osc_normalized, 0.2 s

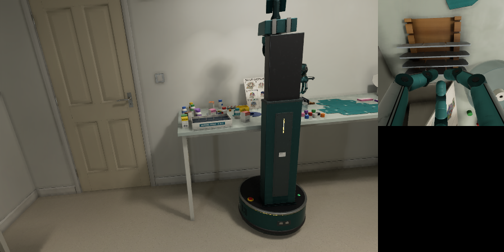R 463 -435 961, 0 0 -100, -79 62 0, 13, tips 0 -15 153, 13 7 152, -13 7 153. Base. Camera -1547 612 1396, 95 1 -31, -2 -100 -9

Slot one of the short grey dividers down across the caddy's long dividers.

[0.006, 0.012, -0.013, 0.000, 0.000, 0.000, 0.83, 0.000, 0.000, 0.000, 0.000, 0.000, 0.000, 0.000, 0.000, 0.000, -0.002, 0.000, 0.000]
